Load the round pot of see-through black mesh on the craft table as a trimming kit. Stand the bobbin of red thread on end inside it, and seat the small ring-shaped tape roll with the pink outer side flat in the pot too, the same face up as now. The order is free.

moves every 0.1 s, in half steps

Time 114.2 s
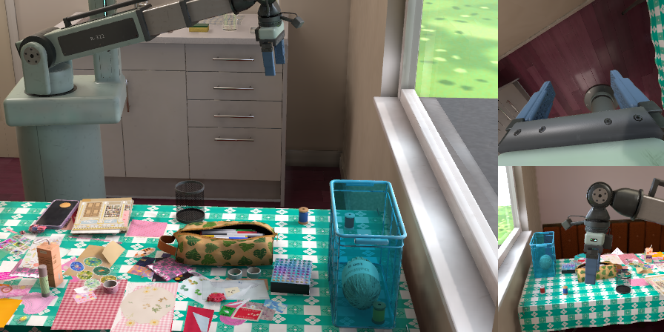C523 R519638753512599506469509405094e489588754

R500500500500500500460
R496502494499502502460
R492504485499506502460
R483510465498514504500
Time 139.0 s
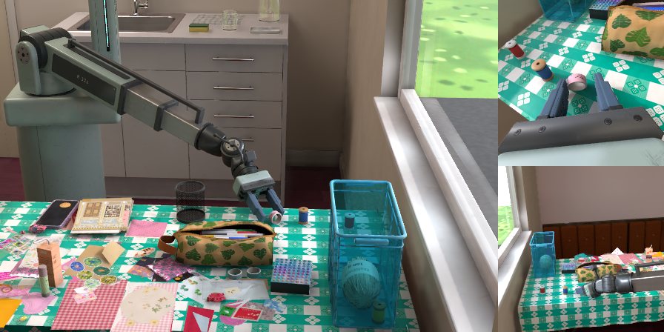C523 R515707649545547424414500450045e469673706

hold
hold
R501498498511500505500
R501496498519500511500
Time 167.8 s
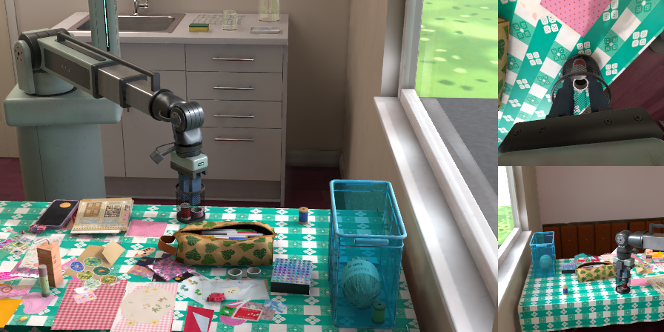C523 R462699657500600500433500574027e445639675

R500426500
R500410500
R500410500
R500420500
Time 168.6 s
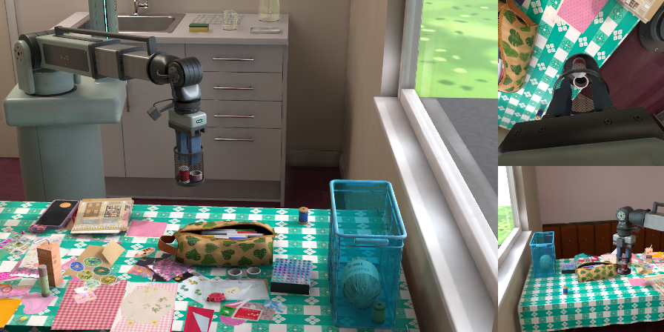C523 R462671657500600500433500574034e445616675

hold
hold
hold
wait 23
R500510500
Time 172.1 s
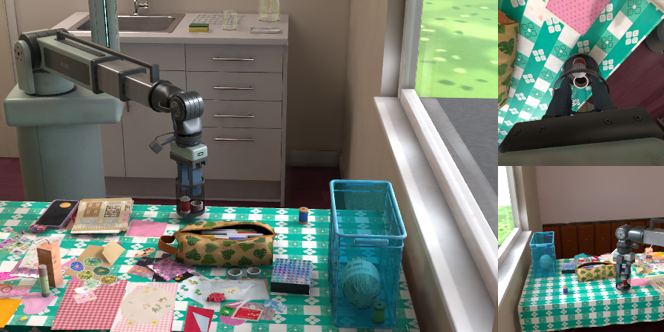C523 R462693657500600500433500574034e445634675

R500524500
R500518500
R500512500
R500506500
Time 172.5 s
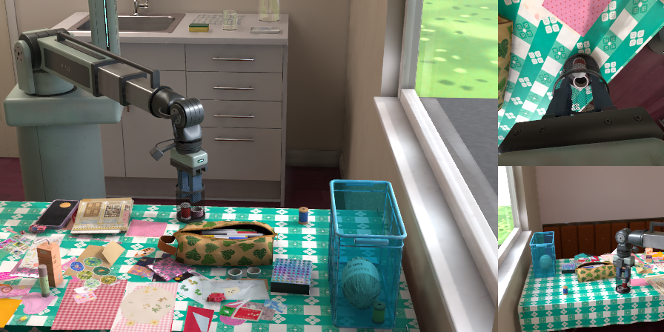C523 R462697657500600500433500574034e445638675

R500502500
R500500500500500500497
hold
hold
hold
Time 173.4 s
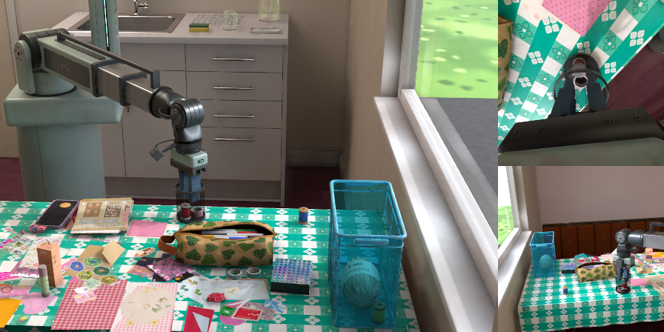C523 R462697657500600500433500574023e445638675

R500500500500500500497
hold
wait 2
R500492500
R500478500
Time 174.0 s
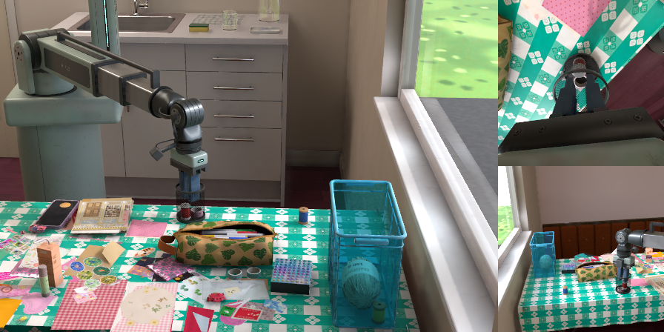C523 R462697657500600500433500574020e445638675

R500460500
R500444500500500500540
R500428500
R500418500
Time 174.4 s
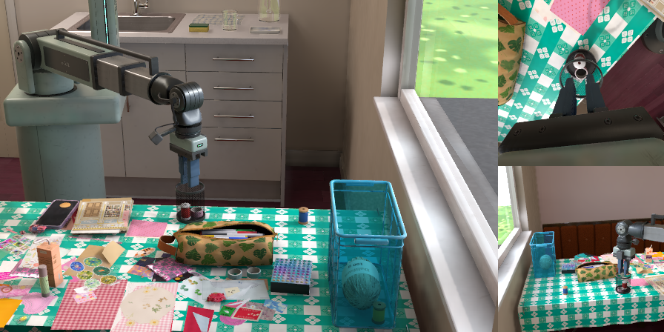C523 R462687657500600500433500574020e445628675

R500422500
R500432500
R500454500
R500472500
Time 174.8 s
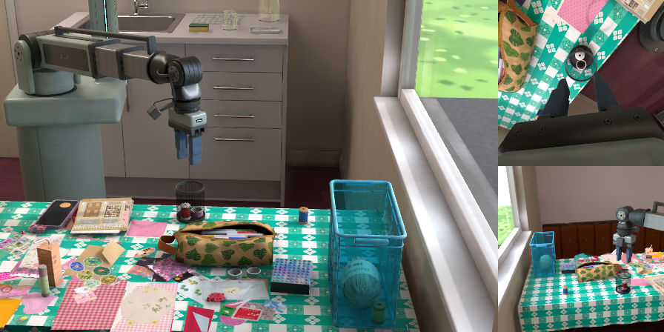C523 R462670657500600500433500574047e445615675

R500488500
hold
hold
hold
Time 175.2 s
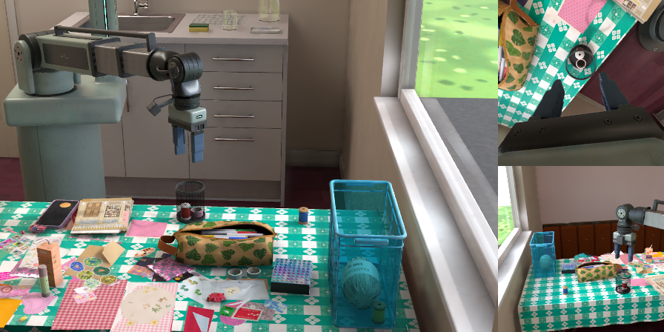C523 R462668657500600500433500574060e445614675

hold
hold
hold
hold
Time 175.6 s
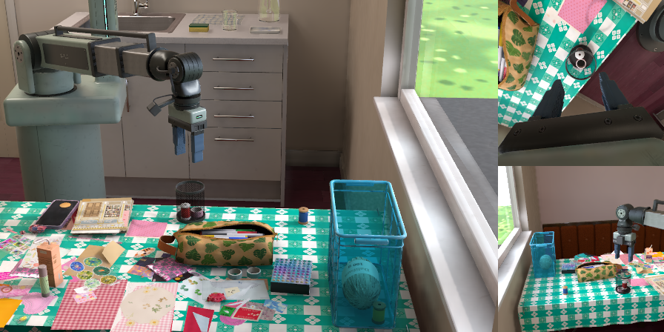C523 R462669657500600500433500574060e445614675

hold
hold
hold
hold
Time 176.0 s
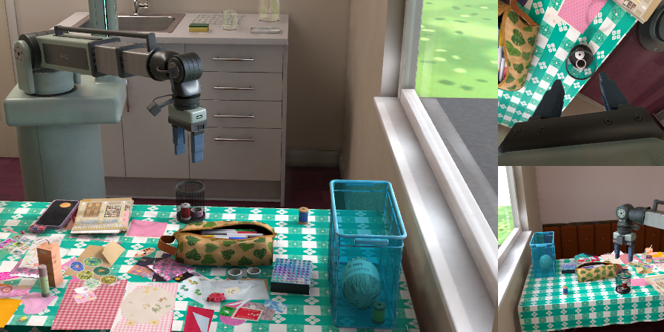C523 R462669657500600500433500574060e445614675

done
